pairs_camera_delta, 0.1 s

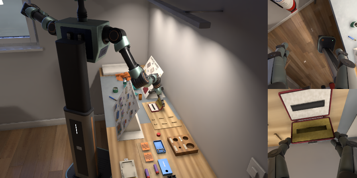R 237 97 1854, 32 79 52, -14 -51 85, 113, tips 0 -67 146, 12 66 147, -12 60 147. L -578 -325 1987, -1 87 48, 93 18 -31, 126, tips 0 75 145, 12 -74 147, -12 -74 147. Base. Camera 1061, 1 -87 -49

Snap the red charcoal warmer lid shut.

R: position x=-24 y=-5 z=-10 rotation rx=-0.1 ry=-0.1 rz=+0.1 grip=-15 thumb thumb_x=+0 thumb_y=+3 thumb_z=+1 index index_x=+0 index_y=-4 index_z=+1 middle middle_x=+0 middle_y=+0 middle_z=+0 | L: position x=+0 y=+0 z=+0 rotation rx=+0.1 ry=+0.0 rz=+0.0 | base forward=+0 left=+0 turn_left=+0.0
